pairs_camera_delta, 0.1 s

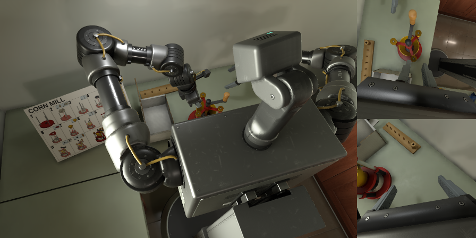R 267 -215 1274, -62 25 74, 24 -84 49, 108. L 80 -74 1016, 35 37 86, 24 85 -47, 29. Base. Camera 1128, 2 -50 -87

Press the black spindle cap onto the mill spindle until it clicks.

R: position x=+0 y=+0 z=+0 | L: position x=-14 y=+5 z=-29 rotation rx=-0.5 ry=-0.1 rz=+0.0 | base forward=+0 left=+0 turn_left=+0.0
